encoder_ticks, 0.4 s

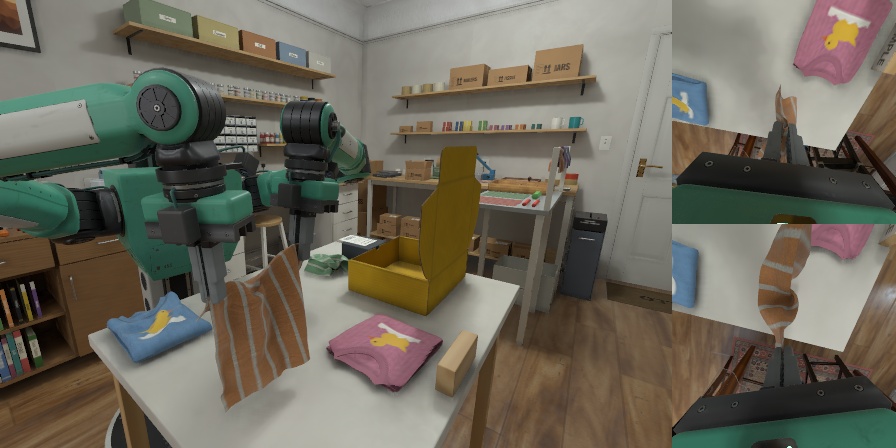R joints 114 28 -100 71 -68 96 -80, 690 -180 227, -1 6 -100, 85 53 3, 2. L joints 108 14 -87 73 107 -94 -20, 644 -10 224, 2 -14 -99, 99 15 -1, 8. Torso joints 472. Base. Camera 1047 -321 401, -69 68 -25, 70 71 0
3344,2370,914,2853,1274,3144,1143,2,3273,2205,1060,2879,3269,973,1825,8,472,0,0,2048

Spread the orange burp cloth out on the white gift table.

3380,2369,927,2874,1314,3160,1314,1,3305,2243,1080,2902,3287,912,1801,5,472,0,0,2048
